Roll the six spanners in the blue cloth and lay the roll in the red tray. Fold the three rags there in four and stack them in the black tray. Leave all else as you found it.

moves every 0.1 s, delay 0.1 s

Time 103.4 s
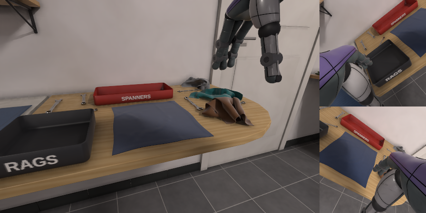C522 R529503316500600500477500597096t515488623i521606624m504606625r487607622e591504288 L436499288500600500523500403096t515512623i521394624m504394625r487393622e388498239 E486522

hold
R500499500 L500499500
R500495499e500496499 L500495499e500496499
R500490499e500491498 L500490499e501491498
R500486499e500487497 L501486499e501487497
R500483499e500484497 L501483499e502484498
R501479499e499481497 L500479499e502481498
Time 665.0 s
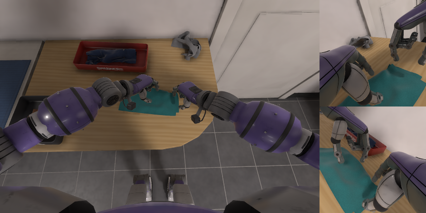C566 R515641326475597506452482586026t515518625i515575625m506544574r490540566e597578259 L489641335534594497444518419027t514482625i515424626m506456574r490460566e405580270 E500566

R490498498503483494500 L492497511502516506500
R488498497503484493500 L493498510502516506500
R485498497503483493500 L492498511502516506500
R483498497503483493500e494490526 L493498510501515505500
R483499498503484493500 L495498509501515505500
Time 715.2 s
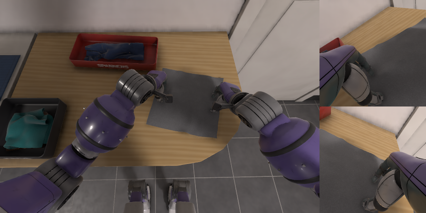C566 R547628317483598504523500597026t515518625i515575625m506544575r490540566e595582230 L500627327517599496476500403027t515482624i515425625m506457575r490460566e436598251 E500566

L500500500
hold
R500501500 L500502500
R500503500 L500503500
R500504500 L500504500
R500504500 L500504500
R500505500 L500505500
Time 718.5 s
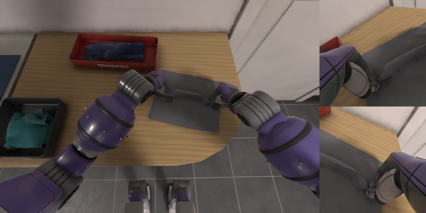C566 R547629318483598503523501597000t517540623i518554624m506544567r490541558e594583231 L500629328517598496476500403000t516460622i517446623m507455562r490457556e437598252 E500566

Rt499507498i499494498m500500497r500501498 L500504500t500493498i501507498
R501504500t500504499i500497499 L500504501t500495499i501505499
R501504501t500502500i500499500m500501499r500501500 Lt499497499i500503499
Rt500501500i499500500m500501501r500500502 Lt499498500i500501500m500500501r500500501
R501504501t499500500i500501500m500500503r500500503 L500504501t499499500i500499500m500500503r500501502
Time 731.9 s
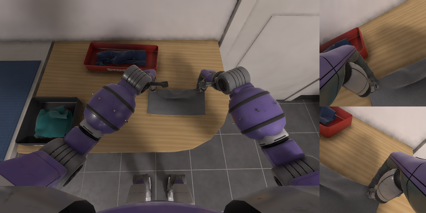C566 R540647343483598490500510600000t514541623i516554624m507545563r490543555e576593254 L492647343517598490500490401000t515460623i517447624m507455563r490457555e438597264 E500566

R500513513499500500500 L500512513499500500500e497493518
R500512512499500500500 L499512512499500500500e499494516
R500509510499500500500i502487495 L500510510499500500500
R500506507 L500507507499500500500
R500504504 L500504504
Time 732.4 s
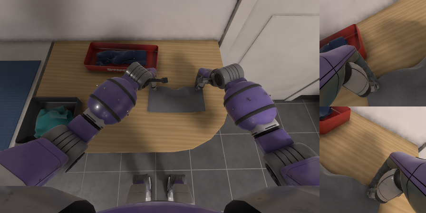C566 R540653349483598488500512599000t514540623i516554624m507545562r490543555e573593260 L492653349517598487500487401000t515460623i517447624m507455563r490457555e438594271 E500566

Rt503514495
hold
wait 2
R501499502t503510496i502490496m500500501r500500501 L500500502t502490496i502509496m500500501r500500501
R501499504499500500500t502496500i500503500m500498504r500498505 L500499504t501504500i500496500m500502504r500502505
R500499505t502482501i499517501m500497507r500498508 L500499505t500518501i498482501m499501506r500503509
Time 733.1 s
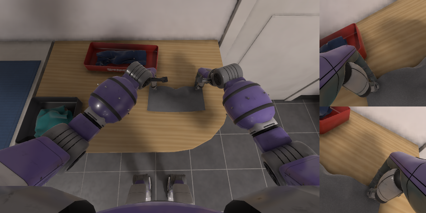C566 R540653350483598488500512599000t514540623i517554624m507545563r490543556e572593261 L492653350517598488500487401000t515460623i517446624m507455564r490457556e439594272 E500566

R499499505t501479501i498521501m499499510r500500507 L500499505t500521501i498479501m499501508r500502508
R500500505t500483501r500499505 L500499504t500517501r500501505
R500500505r500499503 L500499505m500500505
R500499505 L500499505t500502500m500500502r500500501
R500498504 L501498505m500500502
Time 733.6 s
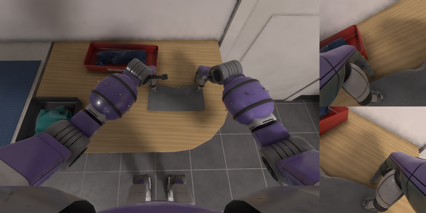C566 R540652352483598488500513599026t515518625i515575625m506543574r490540566e571593264 L492652353517598488500488401026t515482624i515425625m506457574r490460566e440593274 E500566

R500492503 L500493503
R500486502 L500487501500501500500
R500482501501497500500 L500484500501504500500
R500482498502492500500 L502484499502507499500
R501484494504487499500 L503485498503512499500
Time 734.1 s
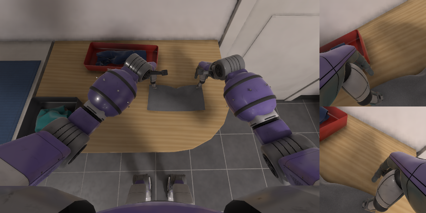C566 R540646353483598488497512599026t515518625i515576625m506543574r490540566e574591264 L492647354517598488496489401026t515481624i515424625m506457575r490460566e437592274 E500566

R501487490504484499500 L503488497504516500500
R501489485504483499500 L505490497504518499500
R500491483504483500500 L505492496504518499500
R501493481505482500500 L506493495505518499500
R501495482505482500500 L506496495504518499500
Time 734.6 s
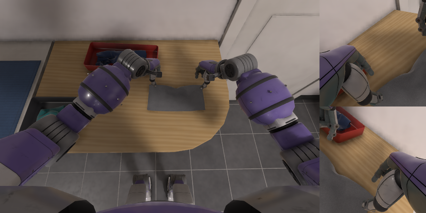C566 R540640347488599492468504595026t515518625i515576625m506543574r490540566e585588259 L495641352514599491467496406026t515481624i515424625m506457575r490460566e430590276 E500566

R499498483504482499500 L507497496503518499500
R497500485503482498500 L507498497503518500500
R495500486504482497500 L508500497502517501500
R492500485504483497500 L509499497501517501500
R489500485504483497500 L510499497502518501500
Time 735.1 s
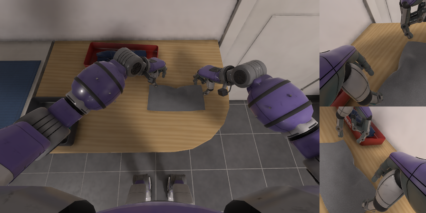C566 R539639338494600497439499580026t515518625i515576625m506543574r490540566e592584256 L498640350511599492439501421026t515481624i515424625m506457575r490460566e428586281 E500566

R487500485503482496500 L510499497502518502500
R486500486503482496500 L511499497502518502500
R485500487504482497500 L512499497501518502500
R485500488504483497500 L512500497501517501500
R484500488503482497500 L512500497501518501500
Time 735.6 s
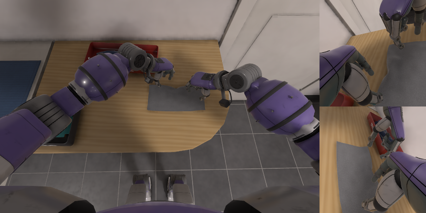C566 R532639331501600503417499556026t515518625i515576625m506543574r490540566e593582257 L504640348505600493416500446026t515481624i515424625m506457575r490460566e431582287 E500566

R484501490503482497500 L512501496502518501500
R485502492504482498500 L512501497502517501500
R484504492504483499500 L512504496502517501500
R483506493504483499500 L512506496502518500500
R482509493504482499500 L513507496502518500500
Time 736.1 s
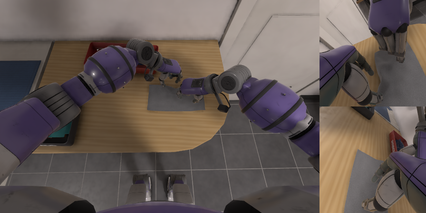C566 R524640327503599511404500527026t515518625i515576625m506543574r490540566e591582261 L510641346502600495403500475026t515481624i515424625m506457575r490460566e437580292 E500566

R481510494504482499500 L513508495502517501500
R484509496503486499500 L510508496502514501500
R488506498502490499500 L507506497501510500500
L504503499501505500500
R498501500501498500500 L502501500
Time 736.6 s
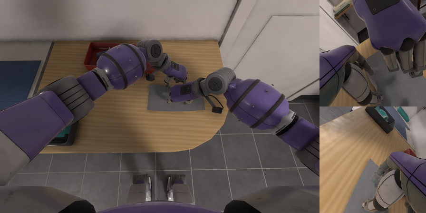C566 R516645324501599517400501501026t515518625i515576625m506543574r490540566e587584265 L515645344500600498400500500026t515481624i515424625m506457575r490460566e445578295 E500566

R500500500 L501500500500500500500
hold
R500501500 L500500500
R500505501 L500505501
R500510502 L500510502499500500500
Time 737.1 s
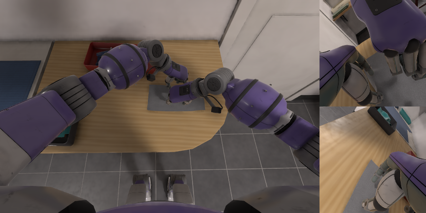C566 R516645325501598518400501500026t515518625i515576625m506543574r490540566e587584265 L516645345500600498400500500026t515481624i515424625m506457575r490460566e446578295 E500566

R500513503500501501500 L500513502499500499500
R500513503 L499512503
R500514503500500501500 L500513502499500499500
R500513502 L500512502
R500507502 L500507501
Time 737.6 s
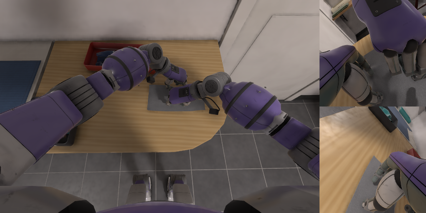C566 R516652326500598517400500501026t515518625i515576625m506543574r490540566e584586265 L516652346502600496400502500026t515481624i515424625m506457575r490460566e452578295 E500566

R500502501
hold
hold
R500501500 L500501500
R500503500 L500503500
R500504500 L500504500
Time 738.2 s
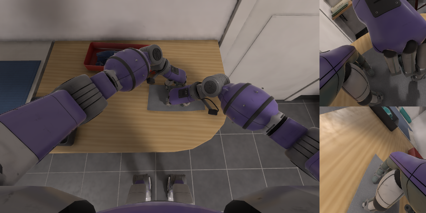C566 R516653326500598518400500501026t515518625i515576625m506543574r490540566e584586266 L516653346502600496400502500026t515481624i515424625m506457575r490460566e452578295 E500566

R500504500 L500504500
R500504500t500501500 L501504500
R501505500 L500504500
R501505500499500501500 L499505500
hold
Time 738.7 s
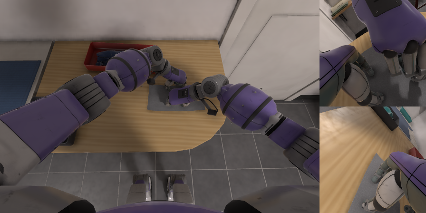C566 R516654327500598518400500501027t515517625i515576625m506543574r490540566e583586266 L516654346501600496400502500027t515482624i515424625m506457575r490460566e454578296 E500566

hold
Rt501502499 Lt500496500i500503500m500500499
R500504500500500500500 Lt501490499i501509499m500500497r500499498
L499504500500501500500t501485498i502514498r500500497
R500503500500500499500 L500503500500501501500i501510498m500500497r500500497
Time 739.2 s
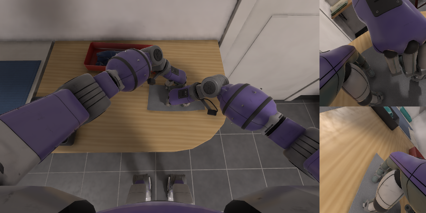C566 R515654327500598518400500501027t514517624i515575625m506543574r490540566e583586266 L516654346500600496400500501014t516474623i516435624m506457572r490460564e454578296 E500566

Rt501506500i501495500 Lt500493499i500503500m500500497r500500497
Rt501511499i501489498m500500497r500500497 L500501500i499499501m500500497r500500497
Rt502514498i502486497 Lt499501501i499498501m500500497r500500497
Rt501509499i501490499m500500497r500500497 Li499497501r500499498
Rt501503500i500498500m500500497r500500497 Lm500499499r500499500
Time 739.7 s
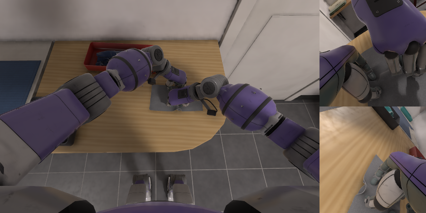C566 R515654327501598518400501501009t515529623i516563624m506543570r490540562e583586266 L516654346500600496400500501010t516471623i516436624m506457567r490459559e454577296 E500566

Rt500499501i499501501m500500497 Lm500500501r500500501
Ri499502501m500500497r500500497 Lm500500502r500500502
Rt501503500i500497500m500501499r500501499 Lt500497500i500503500m500500503r500500502
R501504500t502515496i502485496 L500503500t501486496i502514496m500500501
Rt503527490i504474489m500501499r500501499 Lt502474490i504525490m500499499r500500499
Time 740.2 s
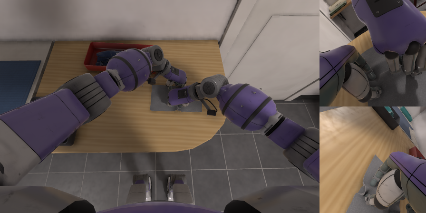C566 R515655327501598518400501501003t515533622i516559623m506544567r490541560e583586266 L516654346500600496400500501004t516467623i516440624m506457570r490459562e454577296 E500566

Rt504528489i505474488m500501498r500501498 L500503500t503471487i505527487m500500497r500500497
R500503499m500500497r500501497 L500502500t502477490i504521490m500500497
R500504498t504524489m500500497 L499503500m500500497r500499497
R500504499t505525489i504477489 Lt502476489i504522489m500500497
Rm500501499r500501499 L499504501t503475488i505524488r500499498
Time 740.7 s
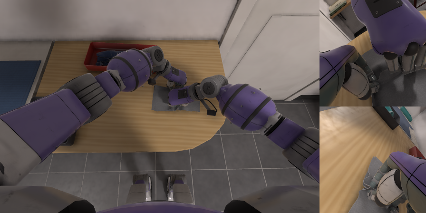C566 R515655327501598518400501501000t513538622i517553622m506544563r490543557e583586266 L516655346500600496400500501000t516461621i517445622m506456565r490458558e455577296 E500566

Rt506526488i505476488 Lt503474488m500499498
R501505499t505526489i504477489 L499504500r500499499
Rt505523491i504480491
R501505500t504521492i503483492 Lt502476489i504523489
R501505500t504516495i503487495 L499503501t502478491i504521491
Rt503511497i501492497m500500499 Lt501480492i503519492
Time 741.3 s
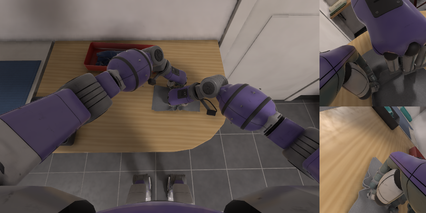C566 R515654327501598518400500502000t514538623i519553624m506545563r490543556e583586266 L516655346500600496400500501000t516461622i517446623m506455563r490457556e455577296 E500566

R500505499t502507499i499495499 L499504500t501481493i503517493
R500504498t501505499i498498500 L499504500t501486495i502513495r500500499
Rt502503499i500499500m500500501 L500503500t499490497i500509497m500500499
Rt502503499i500500501m500499503r500499502 Lt499494498i499505498
Rt502502500i500501501m500499504r500498503 Lt499496499i499502499
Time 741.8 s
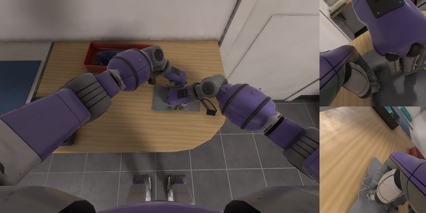C566 R515654327501598518400501501000t513536623i517553624m506545563r490543556e583586266 L516654346500600496400500501000t516462623i517446624m506455562r490457555e455577296 E500566

Rt502502500m500499504r500498504 Lt499498500i500501500m500500501r500500501
R500504500t502502500m500500504r500499503 Lm500500503r500501502
Rm500500504r500499503 L500504500i500501500m500501503r500501503
Ri499502500m500500503r500500503 Lt499499500i500499500m500501503r500501503
Rm500500502r500500502 Lt499500500m500501503r500501503
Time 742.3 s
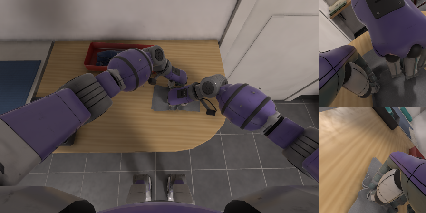C566 R515654327501598518400501501000t513536624i516554624m506544570r490541562e583586266 L517654346500600496400500501000t516462624i516445624m507456566r490458559e455577296 E500566

Rt502501500m500500502r500500502 Li500499501m500500503
Ri500502501 Lt499501500i500499501m500500503r500501502
Lm500500503r500501502
Rt502504499i500499500m500500501 Lt499498500i500501500r500500503
Rt503509498i501494498m500500499r500500499 L499503500t499492498i500505498r500500501
R500503499t503515495i502488495m500500497r500500497 L499502500t500487496i502511496m500500497r500499498
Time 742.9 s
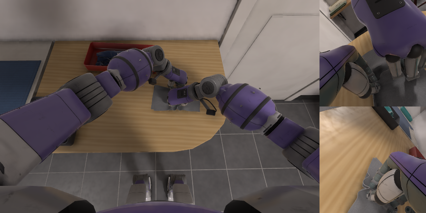C566 R515654327501598518400501501000t513536624i517554625m506544572r490541564e583586266 L517654346500600496400500501000t517462624i516446624m507456570r490459563e455577296 E500566

Rt503517494i502486494 Lt500485495i502513495
Rm500500497r500500497 Lm500500497r500500497
Rm500500497r500500497 Lt500485494m500500497r500500497
Rm500500497 Li502514494m500500497
Rm500500497r500501497 Lm500500497r500499498
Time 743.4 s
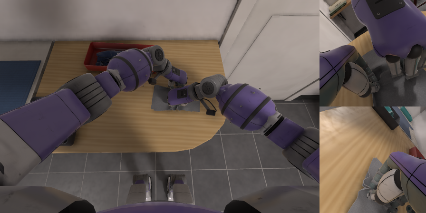C566 R515654327501598518400501501000t513537624i516553624m506544567r490541559e583586266 L516654346500600496400500501000t516461624i516446624m507456565r490459558e455577296 E500566

Rm500500497 Lm500499498r500499498
Rm500500497
Rm500501498r500501499 Lm500499499r499499499
R500501499499500500500 L500501500
R500497499 L500497500
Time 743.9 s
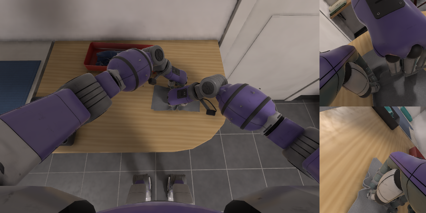C566 R515654326501598517400501501000t513537624i516553624m506545563r490543556e583586266 L517654346500600496400500501000t516461624i516446624m507455563r489457556e455577296 E500566

R501491500499502500500 L499491500500502500500
R501484500498503501500 L499485500500504500500
R500480500498504501500 L500480500500504500500
R500479500 L500479500500503500500
R499479499499502500500 L499479500
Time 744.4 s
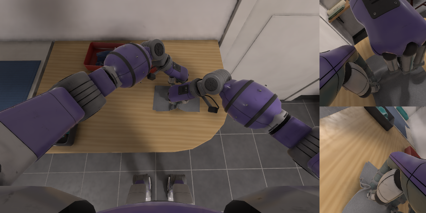C566 R515645327501599515400500506000t513538624i516553624m506545563r490543556e586585266 L516645346500600497400500506000t516461624i516446624m507455563r489457556e450577297 E500566

R500478499 L499478499
R499476499 L499476499
R499477498500499500500 L499477499
R498478498 L498478499
R498481498 L497480498499499500500
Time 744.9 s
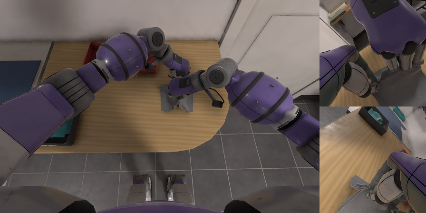C566 R515634326501599515400500506000t513538624i516553624m506545563r490543556e589582267 L516634345500600497400500507000t516461624i516446624m507455563r489457556e444575298 E500566

R497483497499499500500 L496483498
R494484496499498500500 L493484496500499500500
R490485495 L489485495500498500500
R485486493500498500500 L485486493
R482487492 L481488492499498500500
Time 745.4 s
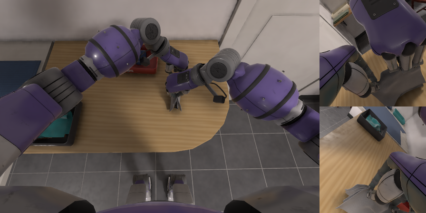C566 R510625324501599515400500504000t513538624i516553624m506545563r490543556e588581269 L511625343500600497400500504000t516461624i516446624m507455563r489457556e436575297 E500566

R480489491500498500500 L479490491
R479492491 L478492491500499500500e475498493
R480495491500499500500 L480496492500499500500e477498493
R481498492500499501500 L480498493
R481500492 L481500493499499500500
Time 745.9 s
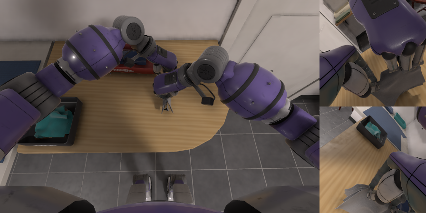C566 R499621319500599515400500501000t513538624i516553624m506545563r490543556e583584272 L499621338500600497400500501000t516461623i516446624m507455563r489457556e423574293 E500566

R482500493500499500500 L481500493
R481500492 L480501493
R481500492 L480500493
R481500492 L480500493
R481500492 L481500493
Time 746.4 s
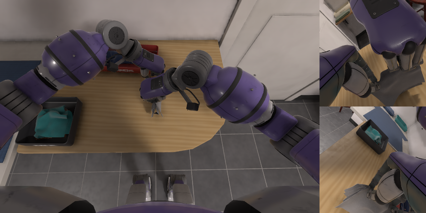C566 R489621315500599515400500501000t513538624i516553624m506545563r490543556e576587273 L489621335500600496400500501000t516461623i516446624m507455563r489457556e414574288 E500566

R481500493 L480501493
R480500493 L479500493
R479500492 L479501492
R479500492 L480500492
R479500492 L479500493
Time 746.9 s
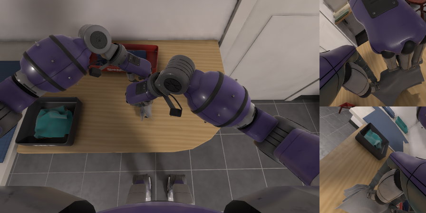C566 R478621311500599515400500501000t513538624i516553624m506545563r490543556e567590274 L478621331500600497400500501000t516461623i516446624m507455563r489457556e406573282 E500566

R479500493 L479501493
R478500493500499500500 L478501493500499500500
R477500493 L478500493
R477500492 L478500493
R479501492 L480501493
